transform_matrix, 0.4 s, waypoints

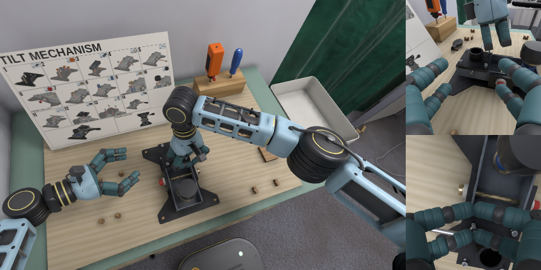R 470 78 81, -26 -6 -96, -21 98 0, 0, tips 19 -6 108, 19 7 108, -19 8 109, -19 -8 109. L 492 247 125, 24 -94 -22, -97 -25 -1, 59, tips 19 38 131, 19 -38 131, -19 -37 132, -19 38 131. Base. Camera 253 182 692, 42 -25 -87, -33 -94 11
right matrix: -0.941 -0.210 -0.265 0.470 -0.203 0.978 -0.057 0.078 0.271 0.000 -0.963 0.081; gripper: 0.000; thumb: 0.019 -0.006 0.108; index: 0.019 0.007 0.108; middle: -0.019 0.008 0.109; ring: -0.019 -0.008 0.109
left matrix: 0.048 -0.969 0.243 0.492 -0.216 -0.247 -0.945 0.247 0.975 -0.007 -0.221 0.125; gripper: 0.059; thumb: 0.019 0.038 0.131; index: 0.019 -0.038 0.131; middle: -0.019 -0.037 0.132; ring: -0.019 0.038 0.131
base: 0.000 0.000 0.000

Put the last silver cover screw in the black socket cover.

right matrix: -0.950 -0.210 -0.229 0.469 -0.205 0.978 -0.046 0.079 0.233 0.004 -0.972 0.078; thumb: 0.019 -0.004 0.108; index: 0.019 0.006 0.107; middle: -0.019 0.005 0.107; ring: -0.019 -0.005 0.107
left gripper: 0.060; middle: -0.019 -0.038 0.132; ring: -0.019 0.038 0.132
